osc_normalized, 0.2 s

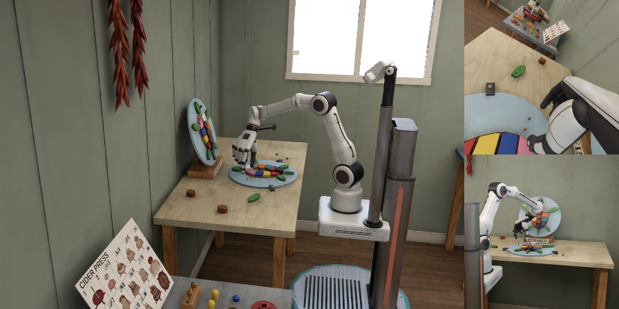R 570 -133 80, -1 0 -100, 36 93 0, 46, tips 21 20 177, 22 113 178, 9 62 105, -14 57 91, -30 56 83. Base. Camera 213 2207 1032, 17 -92 -35, -98 -19 1

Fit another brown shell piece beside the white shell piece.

[0.236, 0.228, 0.006, 0.004, -0.009, -0.126, 0.32, 0.000, 0.000, 0.000, 0.000, 0.000, 0.000, 0.000, 0.000, 0.000, 0.000, 0.000, 0.008, -0.003, -0.007, 0.005, 0.000, 0.000, 0.000]
